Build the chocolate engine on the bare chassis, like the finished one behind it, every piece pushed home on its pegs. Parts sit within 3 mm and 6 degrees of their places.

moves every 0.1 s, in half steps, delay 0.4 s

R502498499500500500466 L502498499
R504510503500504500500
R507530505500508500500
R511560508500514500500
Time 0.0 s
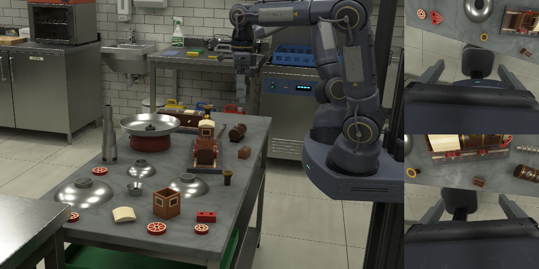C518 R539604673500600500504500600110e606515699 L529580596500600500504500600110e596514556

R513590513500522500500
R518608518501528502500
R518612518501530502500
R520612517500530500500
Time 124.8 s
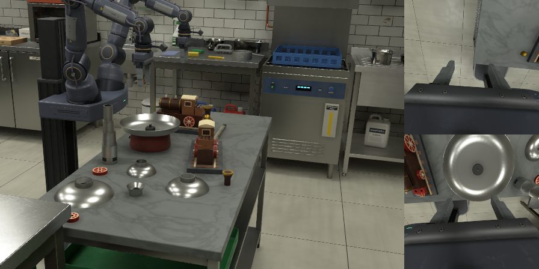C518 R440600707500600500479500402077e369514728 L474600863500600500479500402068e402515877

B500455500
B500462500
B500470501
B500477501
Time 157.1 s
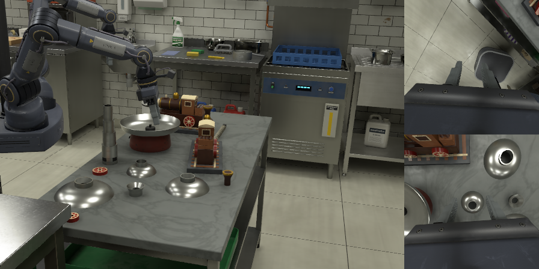C518 R465618633525597501502500400058e379537609 L383600822500600500536500407038e320515784

R603546464496516475500
R604546461496516475500
R604548461495516476500
R596544465495514476500
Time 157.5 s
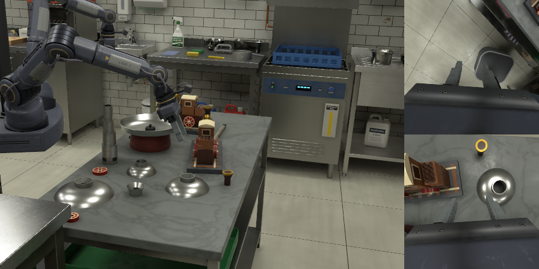C518 R488629625541591496490500401058e392549609 L382600823500600500537500407038e320514784

R589540468494514479500 L498500501
R568530475495512485500
R546518484496508488500
R521506489498504492500
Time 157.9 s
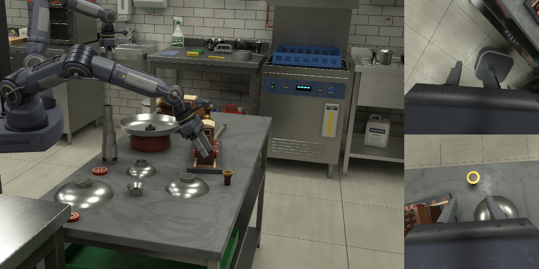C518 R510640617555583488478500402058e404564615 L382600823500600500537500407038e320514784

R507500496
R499496498
hold
R498500501
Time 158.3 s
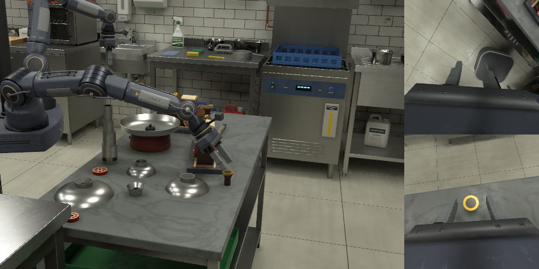C518 R525647611563575481470500404058e413581623 L383600823500600500537500407038e320514784

R496512504
R496526509
R496534506
R496532502499500498460
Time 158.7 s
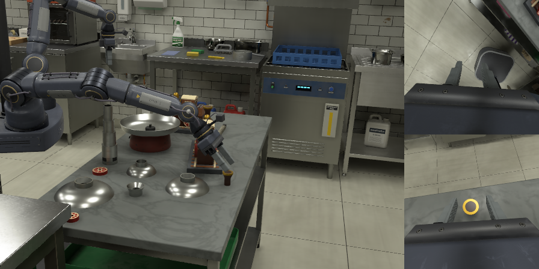C518 R526648611564574480470500405058e413582623 L382600823500600500537500407038e320514784

R496520500499500498460e502520495
R496506500500500500460e499514494
R497500499e500508500
R498498501500500500460e502504504
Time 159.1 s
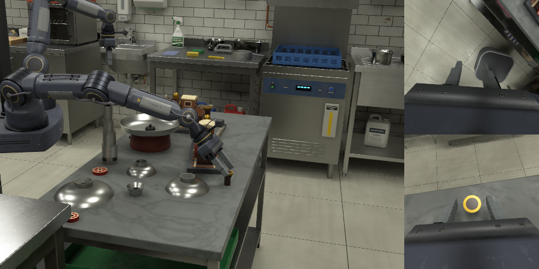C518 R526654612564574480470500405058e414585624 L383600823500600500537500407038e320514784

R499498503500500500464e500504504
Re503504505
hold
hold
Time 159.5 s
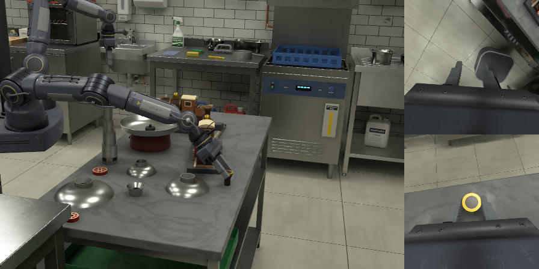C518 R526656612564574480470500405034e414587623 L383600823500600500537500407038e320514784

hold
hold
R497478499
R497454499
R498422501500498500500
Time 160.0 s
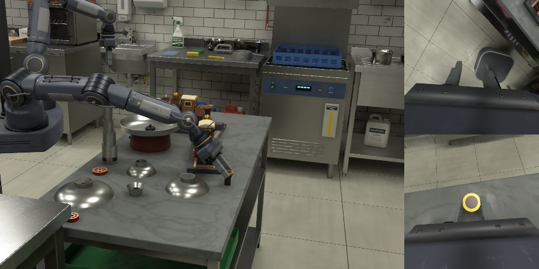C518 R526656612564574480470500405032e414587624 L383600823500600500537500407038e320515784

R496400502500496500500
R496380502500494500500
R492380506500492500500
R478382522502492499500
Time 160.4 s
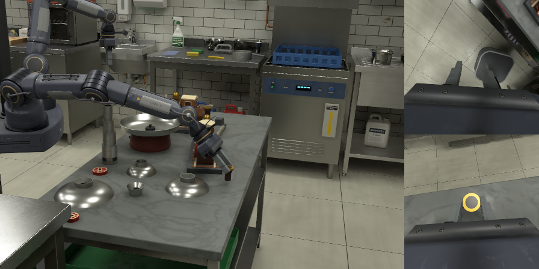C518 R526649612564574480470500405032e413584623 L383600823500600500537500407038e320515784

R460394540502492499500e460416482
R439422560500492500500e451412482
R421454574500492500500
R410478584500492500500
